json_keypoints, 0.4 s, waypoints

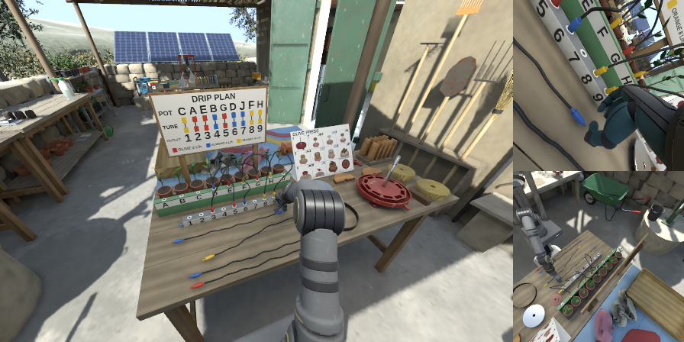R 565 -195 881, 1 -20 -98, 100 5 0, 11, tips 14 23 91, 15 56 92, 6 37 62. Base. Head -20 34. Camera 23 128 1513, 78 -28 -57, -34 -94 0
{"arm": {"points": [563.2, -170.9, 998.1, 548.8, -195.9, 880.5, 580.2, -194.4, 880.6], "thumb": [14.0, 22.6, 90.6], "index": [14.6, 56.2, 91.6], "middle": [5.5, 36.9, 62.0]}, "base": [0.0, 0.0, 0.000], "head": [-0.346, 0.601]}

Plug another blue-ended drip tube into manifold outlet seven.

{"arm": {"points": [562.3, -155.9, 971.9, 547.9, -180.9, 854.4, 579.0, -179.6, 854.4], "thumb": [14.0, 22.5, 90.6], "index": [14.6, 56.1, 91.6], "middle": [5.5, 36.2, 61.7]}}
